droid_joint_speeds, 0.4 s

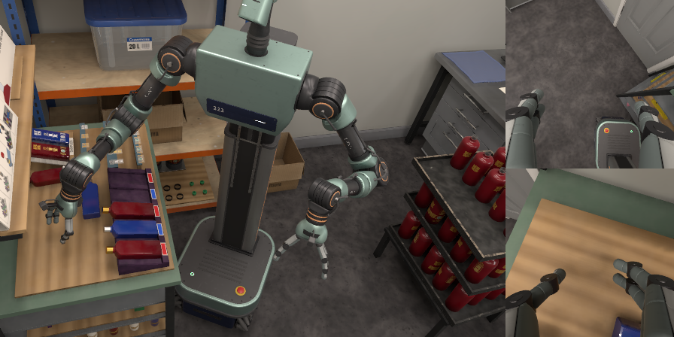R joints 4 30 96 14 -83 128, 505 -455 87, 29 -26 -92, -58 -81 4, 69, tips 0 -44 145, 12 42 146, -12 42 146. L joints -10 41 137 32 -92 119, 422 310 212, 43 0 -90, 0 -100 0, 126, tips 0 75 145, 12 -74 147, -12 -74 147. Torso joints 785. Base. Camera 1206 251 1331, -70 -12 -71, -29 95 13

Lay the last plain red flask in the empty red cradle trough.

[-0.01, 0.01, 0.02, 0.00, 0.00, 0.01, 0.45, 0.000, 0.000, 0.000, 0.000, 0.000, 0.000, 0.000, 0.000, 0.000, -0.02, 0.03, 0.01, 0.01, 0.02, 0.03, 0.00, 0.000, 0.000, 0.000, 0.000, 0.000, 0.000, 0.000, 0.000, 0.000, 0.000, -0.063, -0.023, -0.319]
